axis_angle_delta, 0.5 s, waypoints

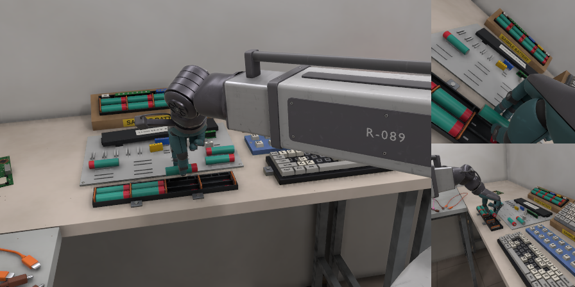R 657 197 32, 0 0 -100, 95 -31 0, 13, tips 15 34 122, 24 61 123, 6 62 123, -8 28 66, -17 31 57. Base. Camera -117 513 494, 80 -41 -44, -47 -88 -4

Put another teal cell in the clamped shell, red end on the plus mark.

position: -1.2 0.5 -0.4; rotation: -0.16 0.69 -0.70 0.7; gripper: 0.0; thumb: 0.2 1.7 -0.6; index: -0.1 -0.9 -0.2; middle: 0.0 -0.9 -0.4; ring: 0.0 0.0 -0.2; little: 0.0 0.0 0.0
base: 0.0 0.0 0.0
